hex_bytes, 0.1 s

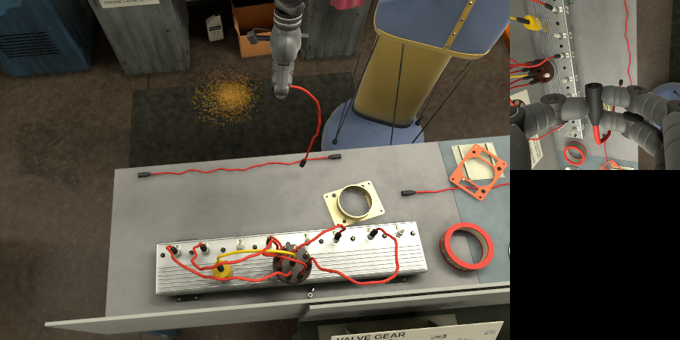R 39 851 602, -5 96 -27, 8 27 96, 9, tips 0 -17 157, 15 14 159, -15 15 159. Base. Camera 1350, -3 91 41, 100 3 0

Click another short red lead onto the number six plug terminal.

800800800800800800FFF800800800800800800800800800800800800
